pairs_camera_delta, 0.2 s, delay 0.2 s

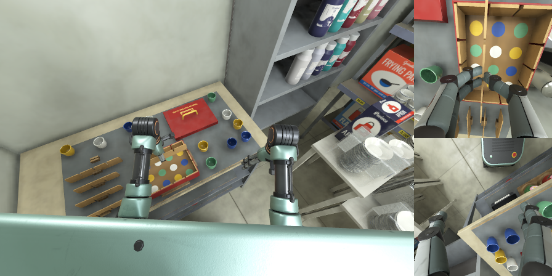R 230 116 712, 0 52 85, -100 -3 2, 126, tips 0 -75 146, 12 74 147, -12 74 147. L -206 77 758, -3 47 88, 46 79 -41, 0, tips 0 7 145, 12 -7 146, -12 -7 146. Base. Camera 1677, 0 -52 -85

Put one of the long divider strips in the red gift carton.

R: position x=+0 y=+0 z=+0 thumb thumb_x=+0 thumb_y=+0 thumb_z=+0 index index_x=+0 index_y=+0 index_z=+0 middle middle_x=+0 middle_y=+0 middle_z=+0 | L: position x=+0 y=+8 z=+12 rotation rx=+1.7 ry=-0.2 rz=+0.6 grip=+1 thumb thumb_x=+0 thumb_y=-20 thumb_z=-12 index index_x=+0 index_y=+17 index_z=-9 middle middle_x=+0 middle_y=+17 middle_z=-9 | base forward=+0 left=+0 turn_left=+0.0
